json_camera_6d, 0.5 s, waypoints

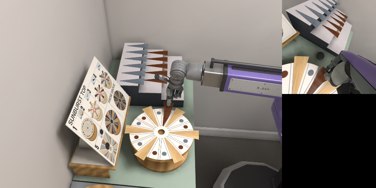R 135 46 1293, -14 93 35, 17 -32 93, 0, tips 15 41 122, 23 53 121, 5 51 123, -8 28 64, -17 31 56. Base. Camera 1109, -4 -72 -69
{"arm": {"position": [0.135, 0.046, 1.293], "rotation": [-0.975, -0.190, 0.115, 0.173, -0.320, 0.931], "gripper": 0.000, "thumb": [0.015, 0.041, 0.122], "index": [0.023, 0.053, 0.121], "middle": [0.005, 0.051, 0.123], "ring": [-0.008, 0.028, 0.064], "little": [-0.017, 0.031, 0.056]}, "base": [0.000, 0.000, 0.000]}

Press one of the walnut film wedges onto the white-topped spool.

{"arm": {"position": [0.138, 0.057, 1.313], "rotation": [-0.975, -0.191, 0.116, 0.174, -0.322, 0.931], "gripper": 0.000, "thumb": [0.015, 0.040, 0.121], "index": [0.023, 0.054, 0.121], "middle": [0.005, 0.052, 0.123], "ring": [-0.008, 0.028, 0.063], "little": [-0.017, 0.031, 0.057]}, "base": [0.000, 0.000, 0.000]}
